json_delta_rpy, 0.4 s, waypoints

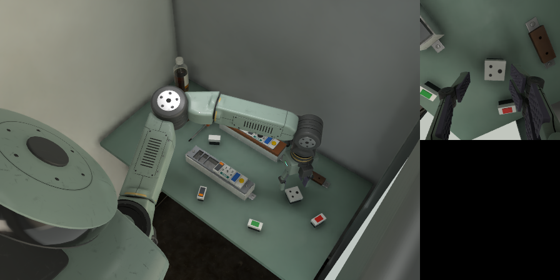R 721 -153 92, -1 0 -100, 85 -52 -1, 61. Base. Camera 94 -374 1130, 45 40 -80, 65 -76 -1

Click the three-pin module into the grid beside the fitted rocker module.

{"arm": {"position": {"x": 4.9, "y": -11.3, "z": -19.7}, "rotation": {"roll": -0.4, "pitch": -0.4, "yaw": -1.4}}, "base": {"forward": 0.0, "left": 0.1, "turn_left": 0.0}}
